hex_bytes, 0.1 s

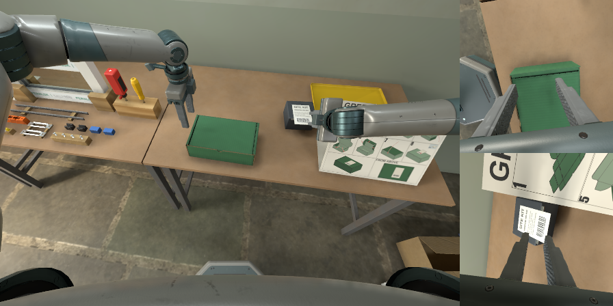R 306 576 537, 4 71 71, -4 71 -70, 26. L -153 566 536, 0 100 0, 15 0 99, 66. Base. Head 0 56. Camera 739, 0 83 55, 100 0 0

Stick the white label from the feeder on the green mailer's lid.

7F98588AB8717FA805CB88008008008008008007CA800800800800800
